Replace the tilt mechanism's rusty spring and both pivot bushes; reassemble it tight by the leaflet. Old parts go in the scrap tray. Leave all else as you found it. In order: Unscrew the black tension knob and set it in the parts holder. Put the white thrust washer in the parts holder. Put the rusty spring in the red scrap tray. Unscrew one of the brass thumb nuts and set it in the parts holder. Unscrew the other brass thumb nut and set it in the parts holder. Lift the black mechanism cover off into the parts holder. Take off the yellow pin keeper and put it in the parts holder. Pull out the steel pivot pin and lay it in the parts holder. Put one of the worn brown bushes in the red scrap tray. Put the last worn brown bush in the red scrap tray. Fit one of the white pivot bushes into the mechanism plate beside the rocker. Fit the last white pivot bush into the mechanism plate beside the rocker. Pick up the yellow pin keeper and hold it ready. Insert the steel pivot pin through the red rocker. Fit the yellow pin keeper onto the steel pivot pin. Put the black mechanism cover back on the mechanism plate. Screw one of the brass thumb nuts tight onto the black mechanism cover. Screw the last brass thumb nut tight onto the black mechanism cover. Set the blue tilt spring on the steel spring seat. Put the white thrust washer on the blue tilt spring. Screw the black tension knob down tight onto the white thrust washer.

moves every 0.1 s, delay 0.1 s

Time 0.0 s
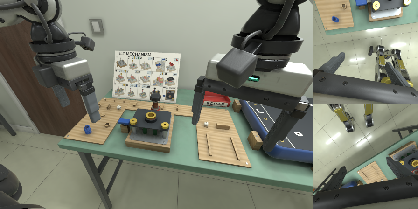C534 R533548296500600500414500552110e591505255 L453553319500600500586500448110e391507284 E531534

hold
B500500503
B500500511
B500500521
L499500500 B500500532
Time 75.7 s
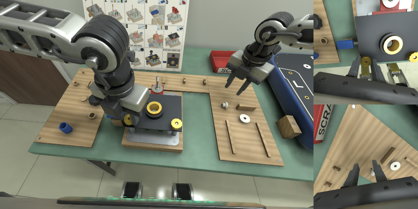C555 R571598334500600500566500425036e614523280 L482585295501600500598499480028e410521301 E502555

L500500501500445500500
L500500501500445500500e500496500
L500500501500445500500
L500500501500446500500
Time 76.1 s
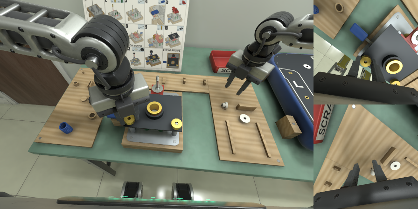C555 R571599334500600500566500425036e614523280 L482585295501600500582499558028e411520301 E502555

L500500501499446500500
L500500501499445500500e500496499
L500500501499445501500
L500500501500446501500
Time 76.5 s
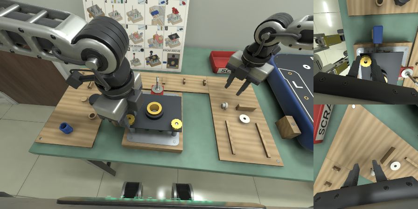C555 R571598334501600500566500425036e614523280 L482584295501600500516500599028e411519301 E502555

L500500501500446500500
L500500501500445500500
L500500501500445500500
L500500501500446500500e500496500
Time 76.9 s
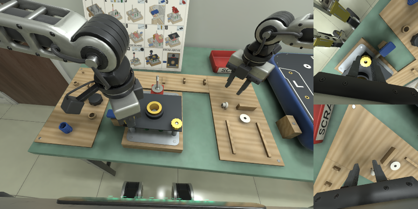C555 R571598334500600500566500425036e614523280 L482584295501600500440501580028e411519301 E502555

L500500501500446500500
L500500501500446500500
L500500501500445500500
L500500501500445500500e499494499
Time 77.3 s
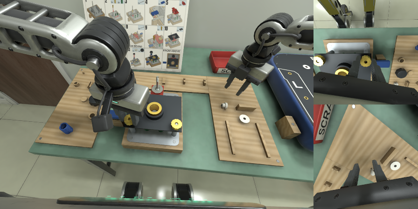C555 R571599334500600500566500425036e614523281 L482585295501600500401501513028e411519301 E502555

L500500501500446500500
L500500501500446501500
L499499501500450501500
L499497501500468500500
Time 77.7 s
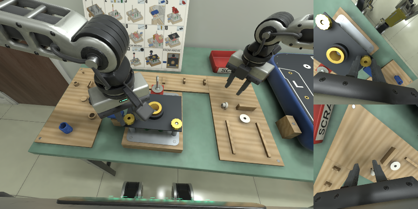C555 R571598334500600500566500425036e614523280 L482585295500600500422500438028e411517301 E502555

L499495501500488500500
L499496501
L500498501
hold
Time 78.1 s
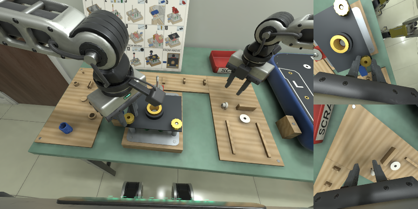C555 R571598334500600500566500425036e614523280 L482583295501600499435500424028e411516301 E502555

hold
R494497495500500500508 L498495501501501500500
R485493489 L495490502501504500500
R472487480 L485488505500513500500
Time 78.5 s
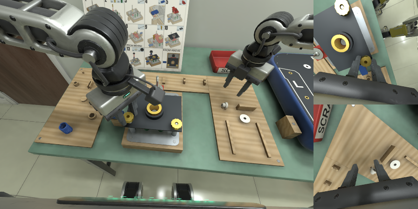C555 R568597332500600500566500425044e614522280 L481581296501600500433501426028e410515300 E502555

R461482472e494488505 L474490508499522500500
R454478467 L460499513500533500500
R451477464 L451510516500542500500
R451478464 L448519516500546500500e458515463
